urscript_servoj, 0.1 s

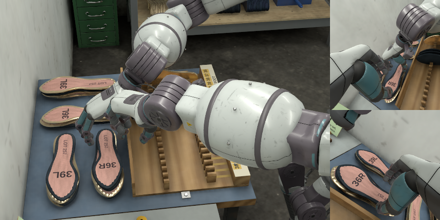R joints 80 18 -69 98 24 -85 62, 754 104 73, 4 0 -100, 99 10 4, 63, tips 21 16 153, 29 100 155, 6 100 155. L joints 130 68 -116 112 107 -34 -8, 679 240 213, 0 -20 -98, -72 68 -14, 37, tips 22 -29 153, 30 -86 154, 6 -86 154. Torso joints 478. Base. Camera 712 1062 993, -10 -75 -66, -99 12 1
servoj([1.3961, 0.3137, -1.1958, 1.7089, 0.4232, -1.4806, 1.0825]) # right
rq_move(119) # right
set_thumb([0.021, 0.016, 0.153]) # right
set_index([0.029, 0.100, 0.155]) # right
set_middle([0.006, 0.100, 0.155]) # right
servoj([2.2677, 1.1842, -2.0218, 1.9464, 1.8596, -0.5903, -0.1394]) # left
rq_move(176) # left
set_thumb([0.022, -0.029, 0.153]) # left
set_index([0.030, -0.086, 0.154]) # left
set_middle([0.006, -0.086, 0.154]) # left
set_torso([0.478])
set_base([0.000, 0.000, 0.0000])

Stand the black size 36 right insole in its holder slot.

servoj([1.3733, 0.3116, -1.2071, 1.6923, 0.3941, -1.4571, 1.0883]) # right
set_index([0.030, 0.100, 0.155]) # right
set_base([0.000, 0.000, -0.0004])
